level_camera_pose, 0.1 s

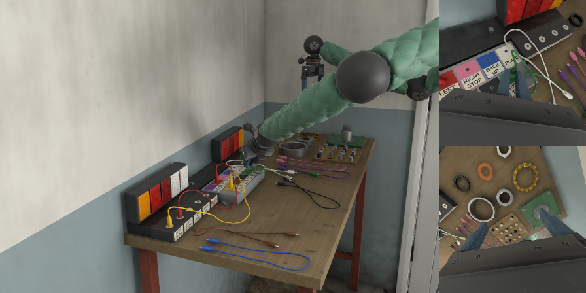R 419 349 1950, 0 100 0, 74 0 67, 110. L 91 530 1488, -27 71 65, 92 0 39, 13. Camera 604, -1 30 96, 100 3 0
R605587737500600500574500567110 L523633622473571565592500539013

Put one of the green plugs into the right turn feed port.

L523635622472571565592500539000
